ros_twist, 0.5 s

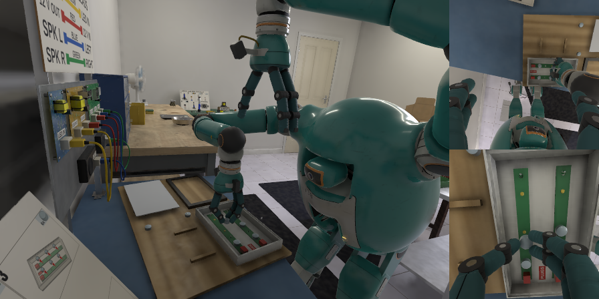R 413 -102 63, 0 0 -100, -100 -3 0, 10, tips 0 -14 146, 12 14 147, -12 14 147. L 437 45 381, 0 0 -100, 0 -100 0, 126, tips 0 75 145, 12 -74 147, -12 -74 147. Base. Camera 732 414 445, -48 -83 -28, -87 48 7

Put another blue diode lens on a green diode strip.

right_twist: {linear: {x: 0.004, y: -0.003, z: -0.033}, angular: {x: 0.00, y: 0.00, z: 0.00}}
right_gripper: {position: 0.000}
right_thumb: {thumb_x: 0.000, thumb_y: 0.000, thumb_z: 0.000}
right_index: {index_x: 0.000, index_y: 0.000, index_z: 0.000}
right_middle: {middle_x: 0.000, middle_y: 0.000, middle_z: 0.000}
left_twist: {linear: {x: 0.000, y: 0.000, z: 0.000}, angular: {x: 0.00, y: 0.00, z: 0.00}}
left_gripper: {position: 0.126}
left_thumb: {thumb_x: 0.000, thumb_y: 0.000, thumb_z: 0.000}
left_index: {index_x: 0.000, index_y: 0.000, index_z: 0.000}
left_middle: {middle_x: 0.000, middle_y: 0.000, middle_z: 0.000}
cmd_vel: {linear: {x: 0.000, y: 0.000}, angular: {z: 0.000}}
